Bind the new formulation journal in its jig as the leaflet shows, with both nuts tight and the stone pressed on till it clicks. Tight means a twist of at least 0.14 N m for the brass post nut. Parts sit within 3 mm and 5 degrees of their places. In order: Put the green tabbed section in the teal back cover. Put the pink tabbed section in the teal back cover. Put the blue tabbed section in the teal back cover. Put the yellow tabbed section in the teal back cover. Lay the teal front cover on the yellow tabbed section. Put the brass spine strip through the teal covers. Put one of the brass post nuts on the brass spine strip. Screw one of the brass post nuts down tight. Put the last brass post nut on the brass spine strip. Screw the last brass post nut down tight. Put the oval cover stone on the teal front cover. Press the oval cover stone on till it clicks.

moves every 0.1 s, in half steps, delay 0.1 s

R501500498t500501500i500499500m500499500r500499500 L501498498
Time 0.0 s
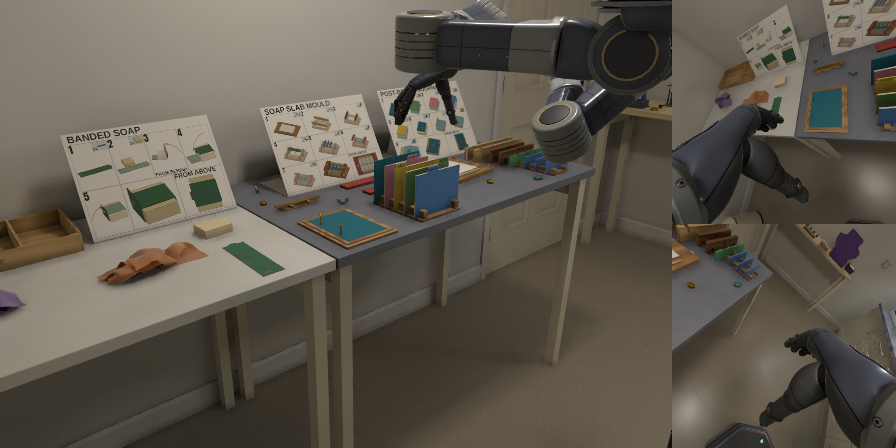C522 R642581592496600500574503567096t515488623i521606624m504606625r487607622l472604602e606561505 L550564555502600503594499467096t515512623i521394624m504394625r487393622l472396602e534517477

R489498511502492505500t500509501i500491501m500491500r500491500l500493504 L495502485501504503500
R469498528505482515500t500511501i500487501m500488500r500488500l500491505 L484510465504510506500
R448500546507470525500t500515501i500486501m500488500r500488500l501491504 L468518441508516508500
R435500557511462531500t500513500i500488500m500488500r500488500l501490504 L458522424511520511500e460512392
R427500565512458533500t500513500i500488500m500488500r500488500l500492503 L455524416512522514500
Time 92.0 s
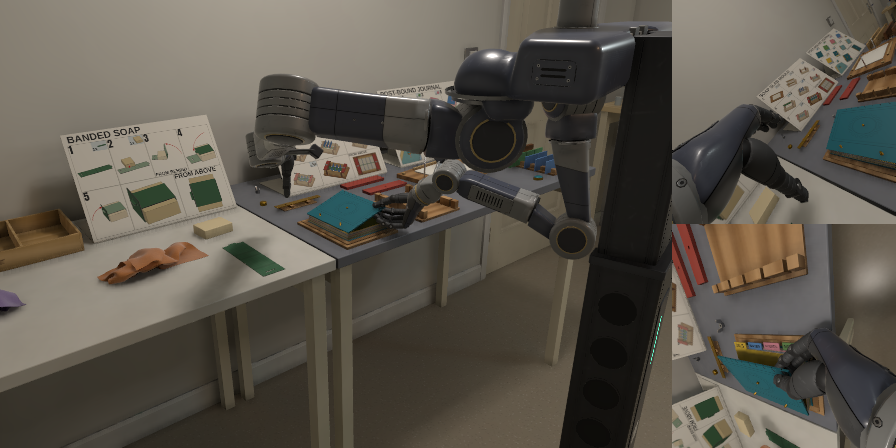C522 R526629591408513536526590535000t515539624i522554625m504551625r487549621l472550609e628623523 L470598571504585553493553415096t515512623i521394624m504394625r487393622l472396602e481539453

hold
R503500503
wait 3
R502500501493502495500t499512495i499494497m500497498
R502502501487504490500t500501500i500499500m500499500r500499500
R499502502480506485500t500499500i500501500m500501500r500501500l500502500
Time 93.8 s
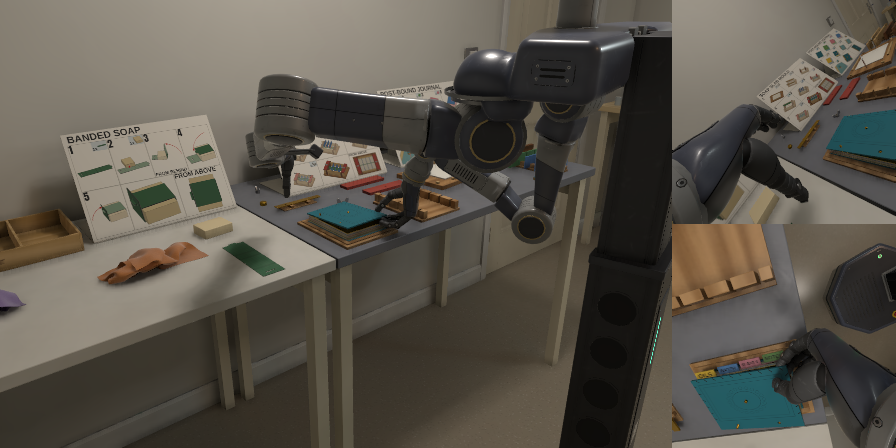C522 R530633590419550532551586495013t515533624i521562625m504560624r487561622l472563609e615623545 L470599571504585553493553415096t515512623i521394624m504394625r487393622l472396602e481539453

R538494486m500500501
R528476490m500497500
R512460496
R503444499
R501432498
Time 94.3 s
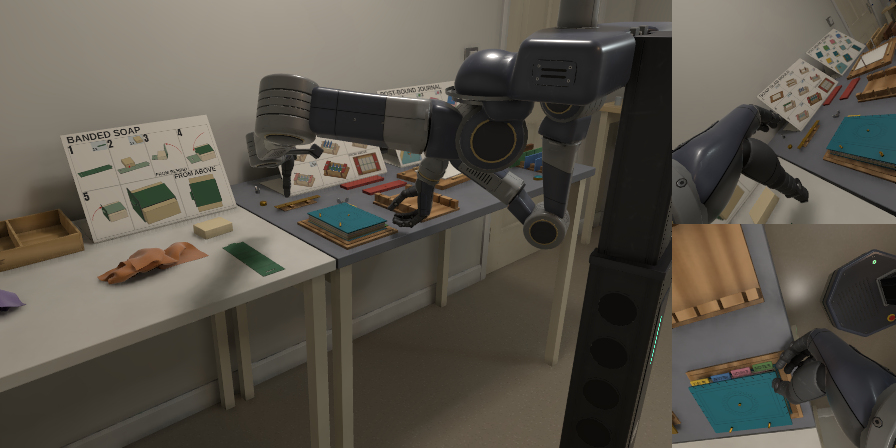C522 R537630587419550532551586495013t515533624i521561625m504561626r487561622l472563609e619623541 L470598570504585553493553415096t515512623i521394624m504394625r487393622l472396602e481539453

R501434498
R500446500
R500468500
R503488499
R503498499
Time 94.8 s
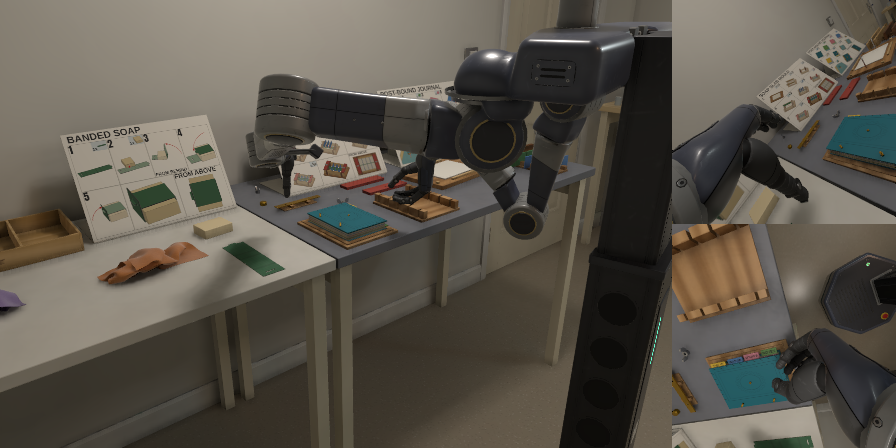C522 R537615587419550532551586495013t515533624i521561625m504561626r487561622l472563609e610621550 L470599571504585553493553415096t515512623i521394624m504394625r487393622l472396602e481539453

hold
hold
B503503500
B509511500
B516520500
R493500497501500498500 B523528501
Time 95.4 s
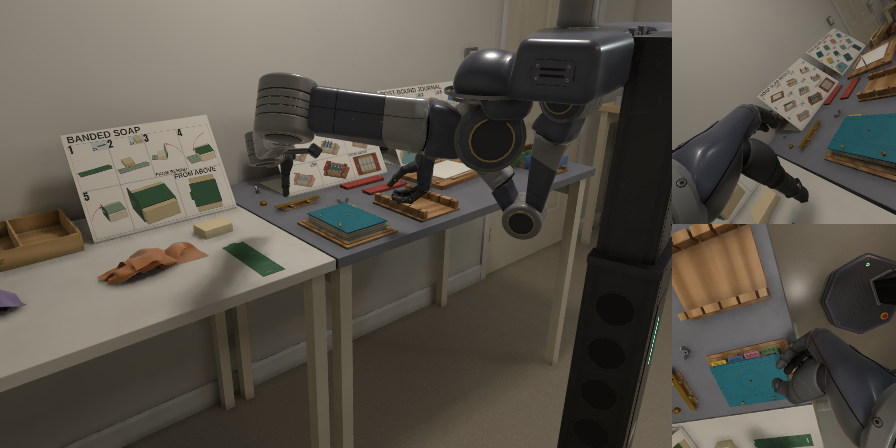C522 R536615587419549532551586495013t515533624i521561625m504561626r487561622l472563609e608621550 L468598570504585553493553415096t515512623i521394624m504394625r487393622l472396602e478539453

B529536501
B534542502
B538546502
B540548502
B541549501
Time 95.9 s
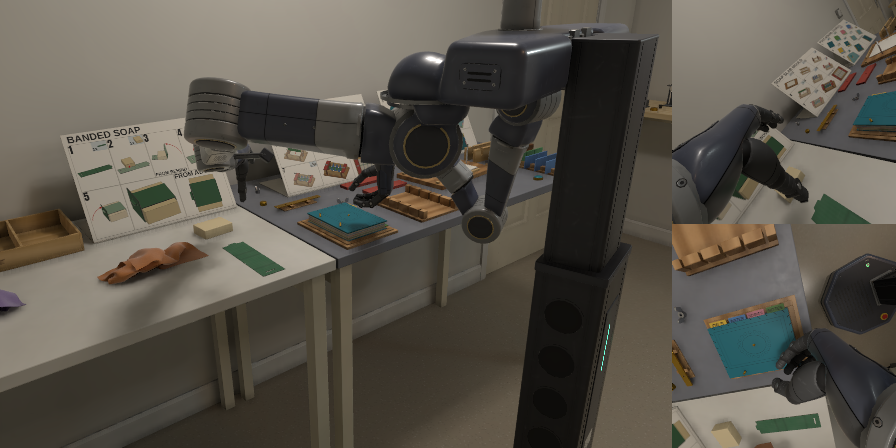C522 R508615581419550532551586495013t515533624i521561625m504561626r487561622l472563609e581621545 L441599564504585553494553415096t515512623i521394624m504394625r487393622l472396602e453539447

B540549501
B538547502
B535543502
B531538501
B526532501
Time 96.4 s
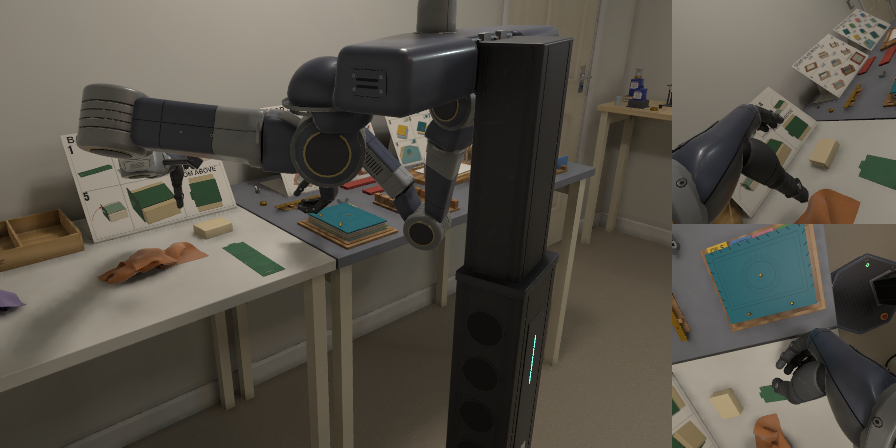C522 R474615573419550531552586496013t515533624i521561625m504561626r487561622l472563609e548621538 L407599556504585553494553415096t515512623i521394624m504394625r487393622l472396602e420539439

B520524501
B513515501
hold
hold
hold
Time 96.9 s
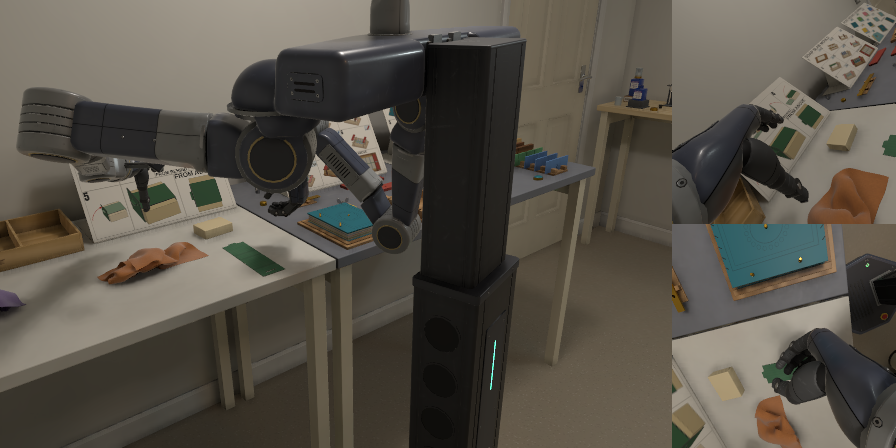C522 R458615570419550531552585496013t515533624i521561625m504561626r487561622l472563609e533621534 L391599552504585553495553415096t515512623i521394624m504394625r487393622l472396602e405538435

hold
hold
hold
hold
hold
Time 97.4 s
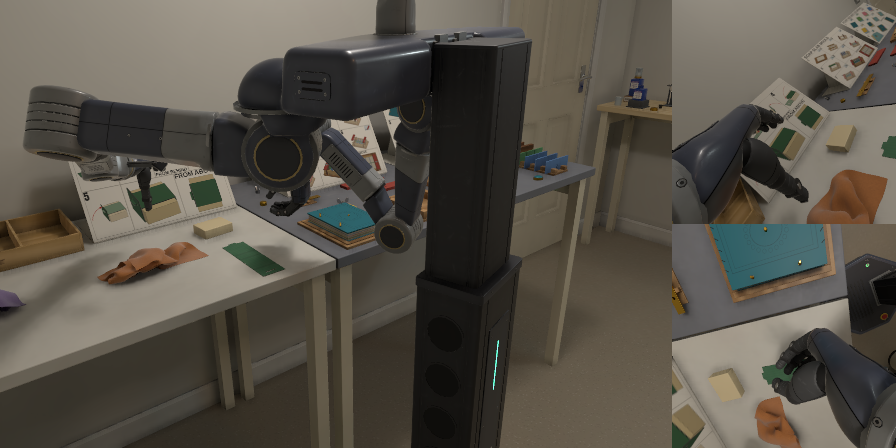C522 R459615570419550531552586496013t515533624i521561625m504561626r487561622l472563609e533621535 L392599553504585553495553415096t515512623i521394624m504394625r487393622l472396602e406539436

hold
hold
hold
Rt500496501i500505502m500497498
Rt499483502i498519503m501487487r501492495l501496499
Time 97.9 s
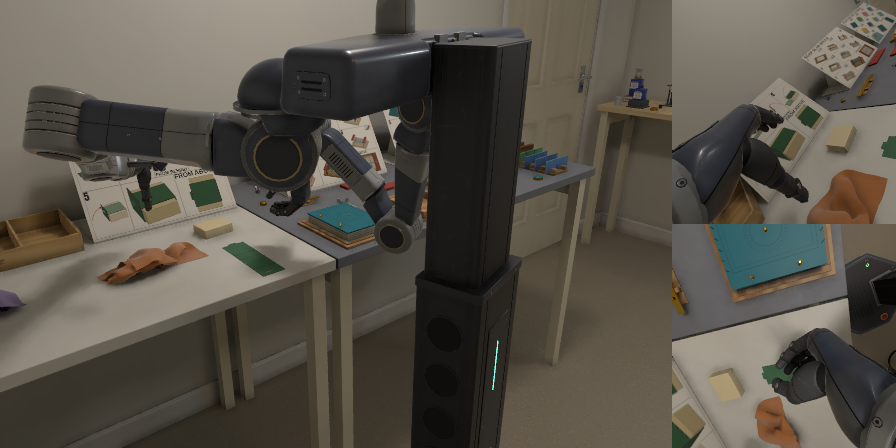C522 R460615570419550531551586496013t515533624i521561625m504561626r487561622l472563609e533621535 L393598553504585553494553415096t515512623i521394624m504394625r487393622l472396602e405539435

Rt499468502i496534501m502482468r502478475l505483489
Rt500461498i495537497m502486457r503478456l508475471
Rt501470496i496527495m501495465r502488455l505482459
Rr500500470l502493466
Rt500493498r500502490l499501482
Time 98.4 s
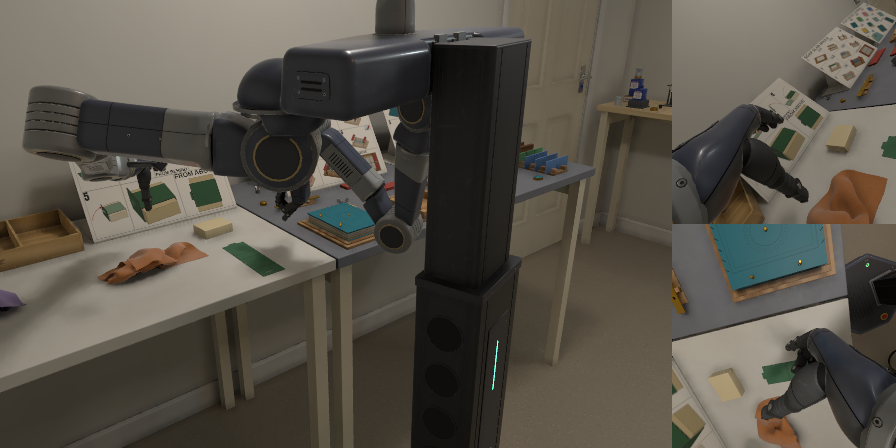C522 R460615570419550531551586496066t515492624i516603625m506542579r490538574l479538574e533621535 L393598553504585553494553415096t515512623i521394624m504394625r487393622l472396602e405539435

Rm500501497r500500498l500501492
Rr500500498l500500495
Ri500502499r500501497
hold
hold
hold
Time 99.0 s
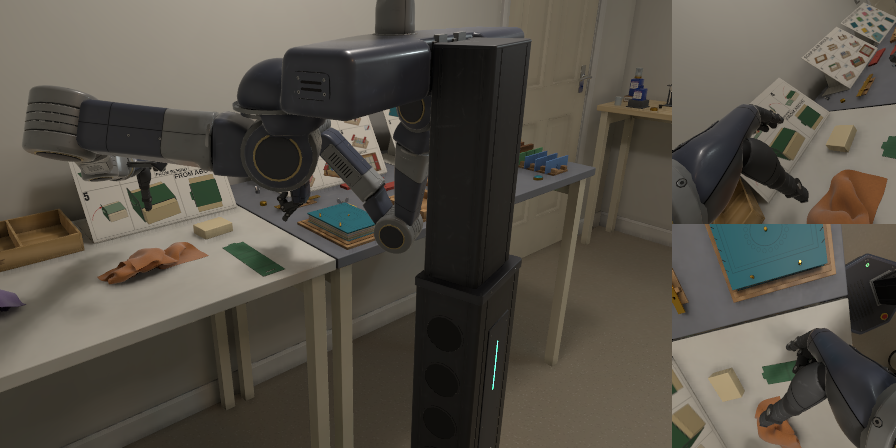C522 R460615570419550531551586496070t515488623i516602625m506544575r490540566l479539560e533621535 L393598553504585553494553415096t515512623i521394624m504394625r487393622l472396602e405539435

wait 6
R503498503501498498500t500503501i499500500 L502498494
R505498519507486494500t500515501i499492500 L499496471500496500500
R506498537513472490500t500516500i499489500 L495494441500492500500
R508498553520458485500t500514497i500490498 L491490415502488501500
R510496563524450480500t500510492i500490489 L489488399502486501500
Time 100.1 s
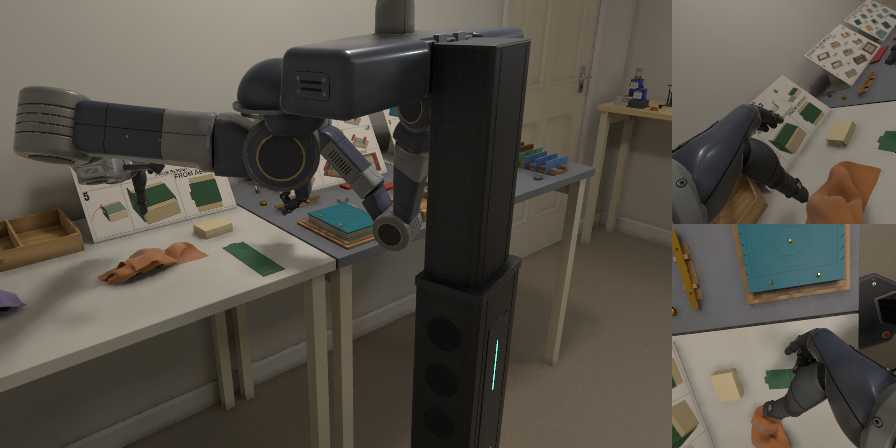C522 R460615576418553522556582510051t515502624i515592625m506544575r490540566l479539559e533621537 L391598544501585553498553415096t515512623i521394624m504394625r487393622l472396602e406538429

R511496570525448478500t501512484i501488482 L489490393500486500500
R510496572525448478500i501489485 L489490395500486500500
R509498571524448480500t501511490i502490492 L489490395500486500500
R508496569526448481500t500505498i500501500 L489490395500484500500
R508496569527448479500t500506498i501496498m500500498r500500498l500500499e512478549 L489490395500484500500
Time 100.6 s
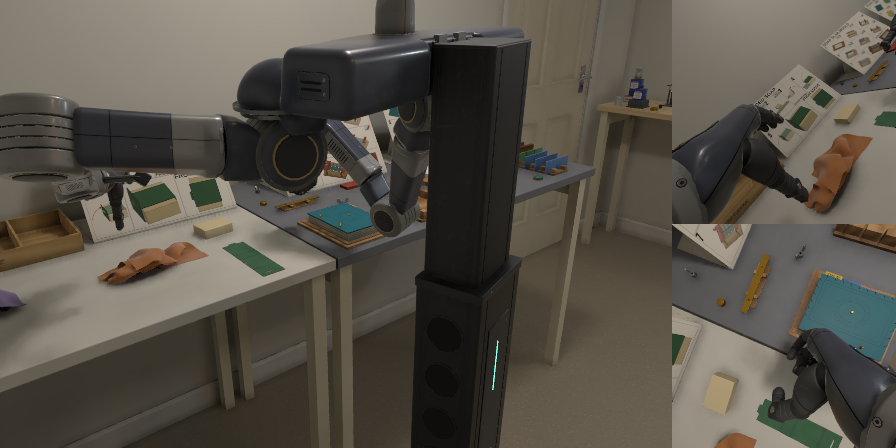C522 R463615595426567496554563556026t516518607i516575608m506544575r490540566l479539559e533617548 L387595515493584553510554416096t515512623i521394624m504394625r487393622l472396602e415536401

R508496569527448479500t500503499i500495499m501500500r500500499l501500500 L487490394500486500500
R509498569525448478500i501494499 L487490394500486500500
R507500566525446478500t500502500m500500501r500500501l500500501 L489492395501486498500
R507504566526446481500 L489492395501486498500
R507510564526448481500i500499500 L488490397500486500500
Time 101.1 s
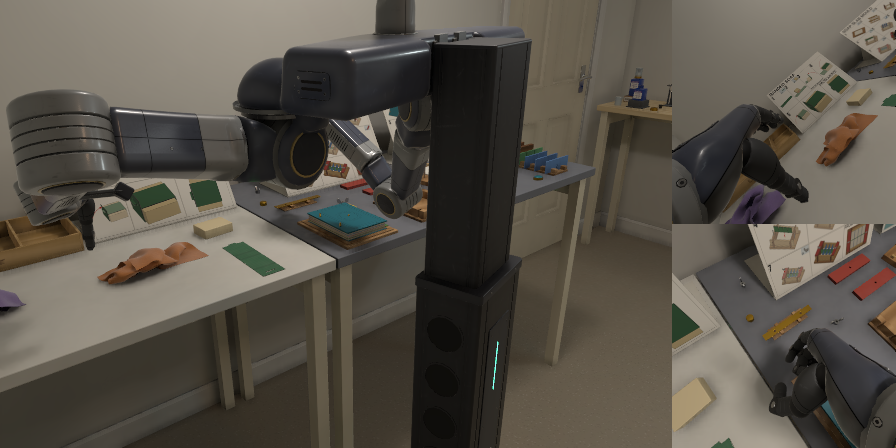C522 R465615613449584481526536589019t516523606i517570607m506544575r490540566l479539559e536610560 L382593485485584552523555419096t515512623i521394624m504394625r487393622l472396602e432533381

R506516561526448481500t500501499i500497499m500500499 L490490413500488500500
R504520561526448481500t501506498i501492498m500500497r500500497l501500498 L494494432500490500500
R503526558527448479500t500501500i500498500m500500499r500500499l501500500e517480527 L497496462
R503534554527448479500t501499501i500502501m500500501r500500501
R503540549526448481500r500500502l500500501
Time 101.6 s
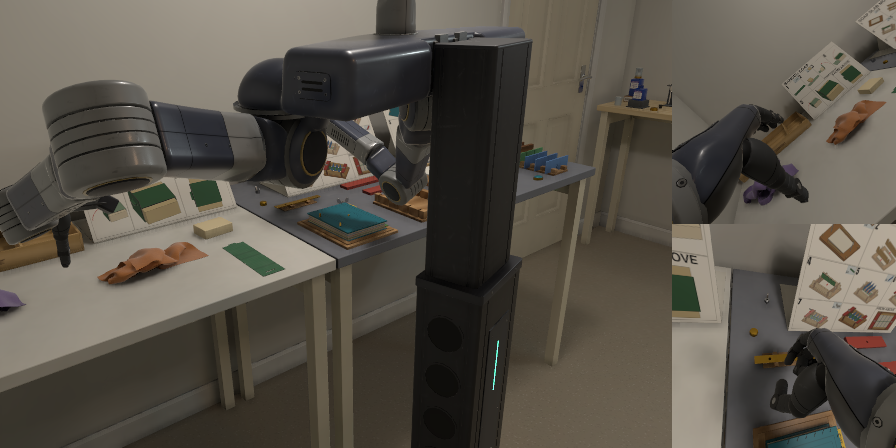C522 R467622630477596484483513598013t517526606i518565607m506543573r490540565l479539559e540604569 L380591467481584551529555422096t515512623i521394624m504394625r487393622l472396602e446530372

R503542545524448480500r500500501
R502542540524450480500
R504540537522454483500
R505536535515472491500
R504532530505490498500
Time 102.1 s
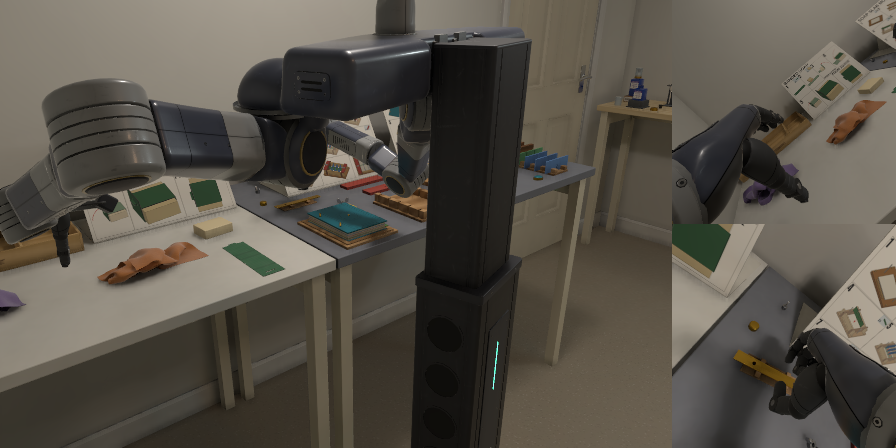C522 R469633643499600499442501581017t517524607i517569608m506544574r490540566l479539560e542601573 L380591467481584551529555422096t515512623i521394624m504394625r487393622l472396602e446530372

R502518516
R501504503502500501500
R501500498
hold
hold
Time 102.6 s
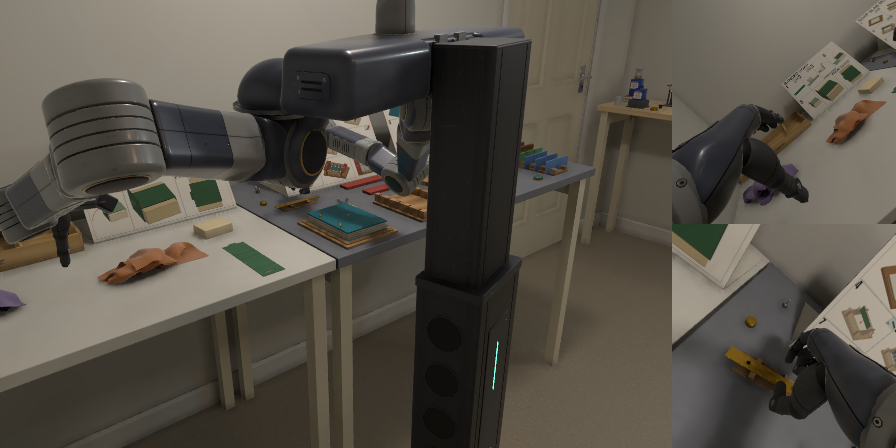C522 R469637647500600500440500580017t517524607i517569608m506544574r490540566l479539560e541600573 L380591467481584551529555422096t515512623i521394624m504394625r487393622l472396602e445530372

hold
R499498497 L501500498
L499500497
hold
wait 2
R501514498500498500500
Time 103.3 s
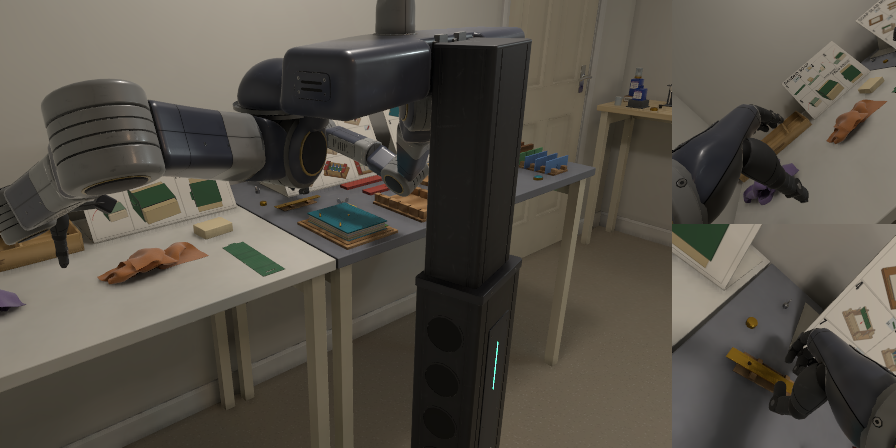C522 R469637646500600500440500580017t517524607i517569608m506544574r490540566l479539560e541600573 L379591467481584551529555422096t515512623i521394624m504394625r487393622l472396602e445530372

R501528498500496500500
R503532499500496500500
R502532501502496501500
R501526498
R501518498
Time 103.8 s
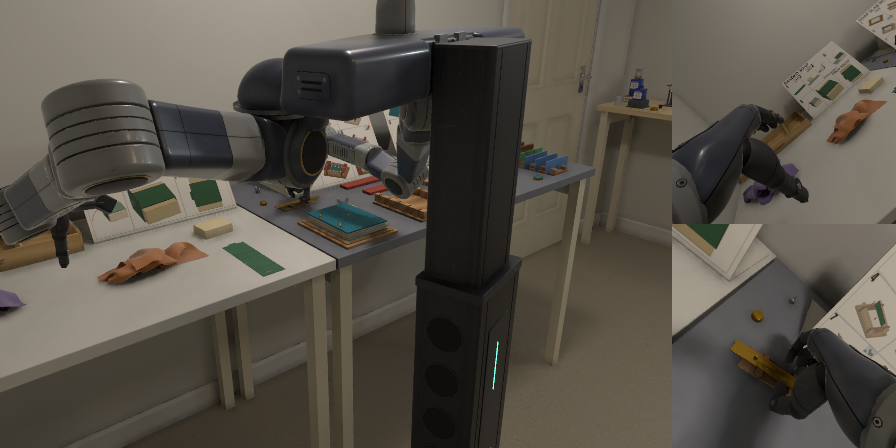C522 R469644647500600501438499579017t517524607i517569608m506544574r490540566l479539560e541602572 L379591467481584551529555422096t515512623i521394624m504394625r487393622l472396602e445530372

R503508499
R503502499
hold
hold
Rt500505500i500495500
hold
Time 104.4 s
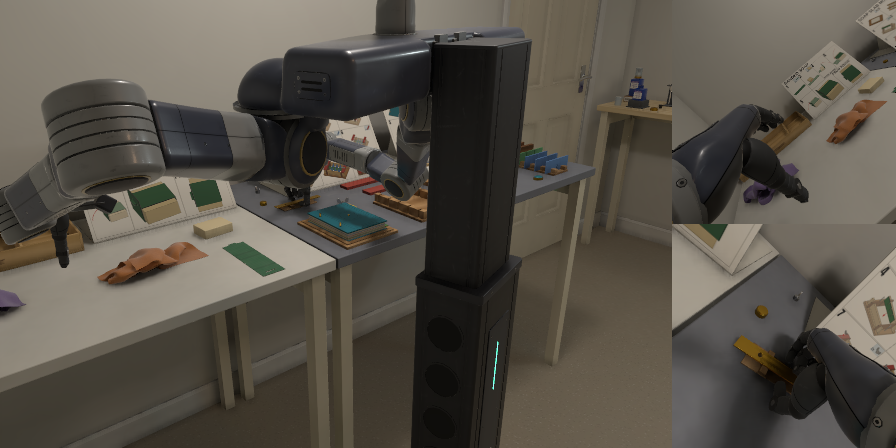C522 R469646647500600501438499578017t517524607i517569608m506544574r490540566l479539560e541602571 L379591467481584551529555422096t515512623i521394624m504394625r487393622l472396602e445530372

Ri500495500
Rt500503500i500495500
Ri501495500
Rt500502500i501495500
Rt500503500i501495500
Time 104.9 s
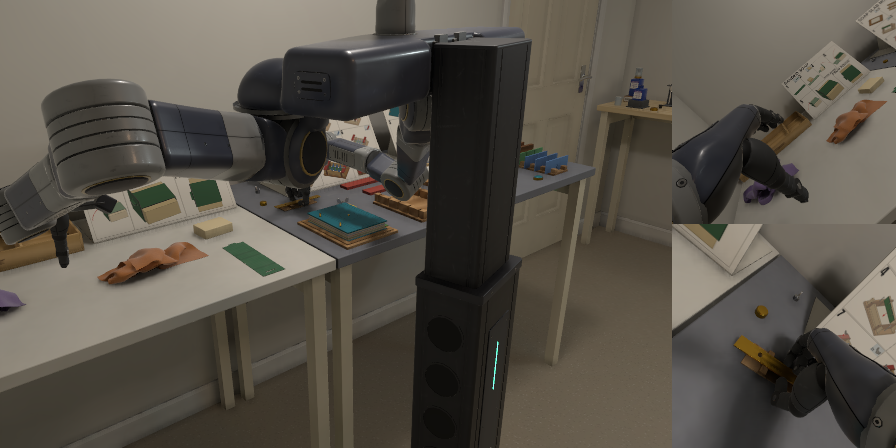C522 R469646647500600501438499578008t517530607i518561608m506543574r490540566l479539560e541602571 L379591467481584551529555422096t515512623i521394624m504394625r487393622l472396602e445530372

Rt500500499i500499499
Rt500502498i500497498m500500498r500501498l500500498
Rm500500497r500500497
R501496498t501504498i501496498m500500497r500500497l501500497
R501488498i501495498m500500497r500500497e503492508
R502482501m500500497r500500497l501501497
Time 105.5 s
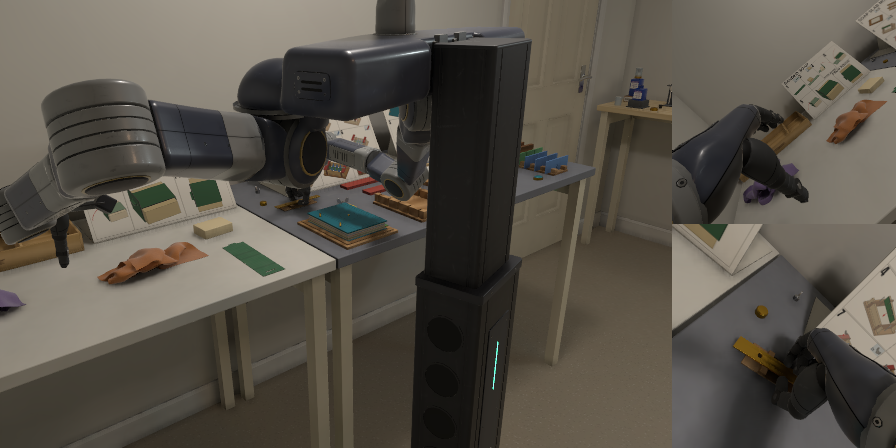C522 R469646646500600501438499578006t517531606i518560608m506544572r490540564l479539558e541602571 L379591467481584551529555422096t515512623i521394624m504394625r487393622l472396602e445530372

R504478502m500500497r500500497
R503482499m500500497r500500497l500500498
Rm500500497l500500498
hold
Rt499502499m500501498r500501498l500501499
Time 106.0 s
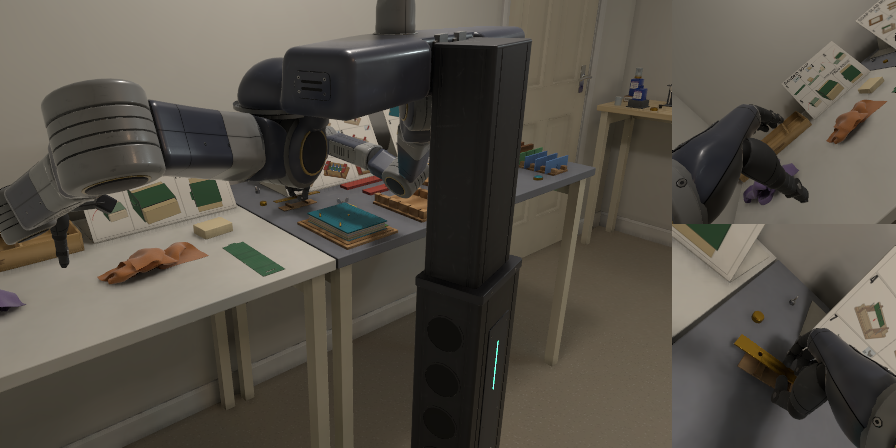C522 R469642646500600501438499578005t518532606i518560608m506544567r490540560l479540554e542601572 L379591467481584551529555422096t515512623i521394624m504394625r487393622l472396602e445530372

hold
R505488493500492500500
R511470481500480500500m500500499r499501499l500501499
R514456471500470500500 L503498499
R516450468500466500500
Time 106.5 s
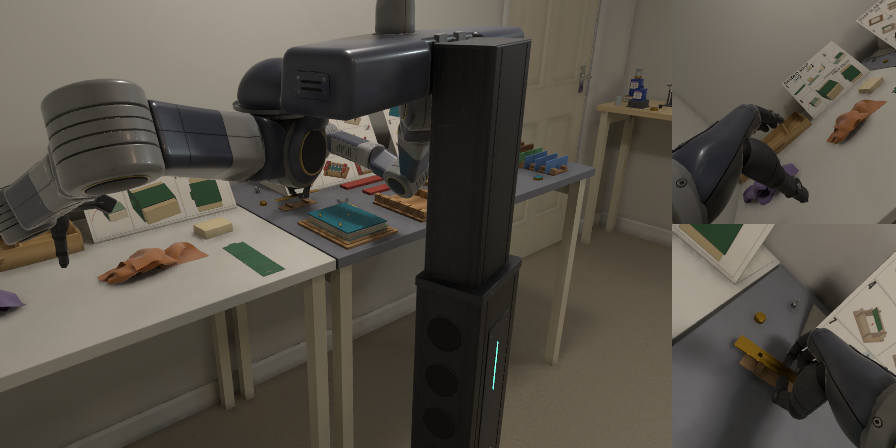C522 R470639645500600501432499574005t518532606i518560608m506545565r490541558l479541553e543601572 L379591467481584551529555422096t515512623i521394624m504394625r487393622l472396602e445530372

R516448468498464499500
R517448466498462499500
R518450464500462500500
R518452462499464502500
R520456459497464501500
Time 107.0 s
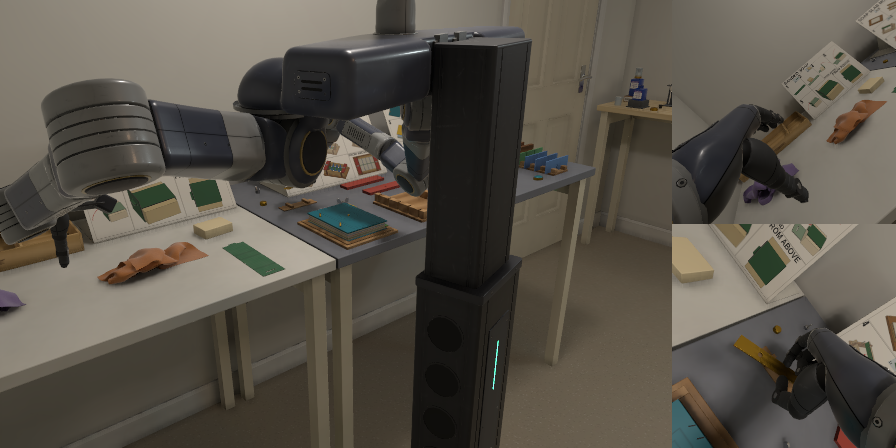C522 R474626635500600501411499546005t518532606i518560608m506544564r490542557l478541552e549600573 L379591467481584551529555422096t515512623i521394624m504394625r487393622l472396602e445530372

R523460456498464499500
R523468451498464499500e520494504
R525478447498464499500e522498501
R526488446498462499500
R526496444498462499500
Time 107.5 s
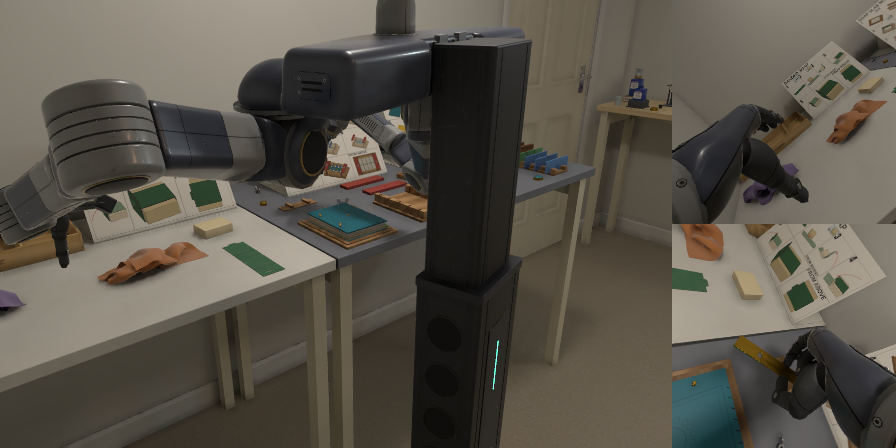C522 R479617623500600501401500514005t518532606i518560608m506544564r490542557l478541552e555599573 L379591467481584551529555422096t515512623i521394624m504394625r487393622l472396602e445530372

R528504445498464499500
R526512444498464499500
R526520446497464501500
R524524449499464502500
R522530453500464500500
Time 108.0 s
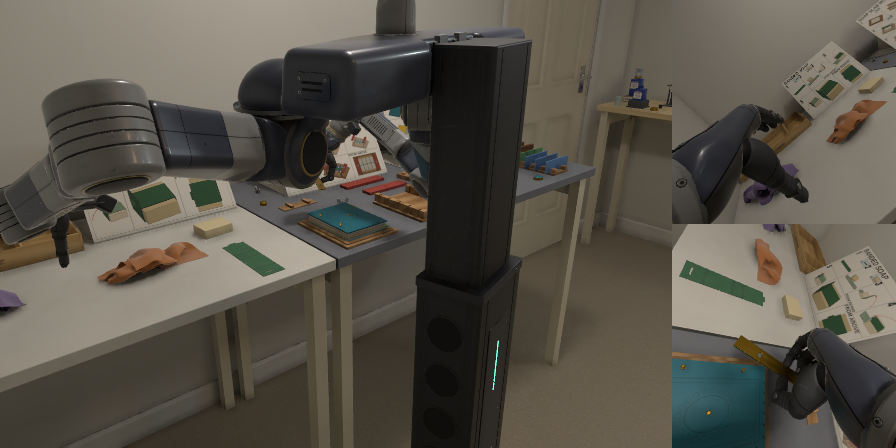C522 R486619608500600500402500479005t518532606i518560608m506544564r490542557l478541552e558603568 L379591467481584551529555422096t515512623i521394624m504394625r487393622l472396602e445530372

R522536455498464499500
R520540459498464499500
R519544460498464499500
R520540463500470500500e510510482
R516534468500482500500
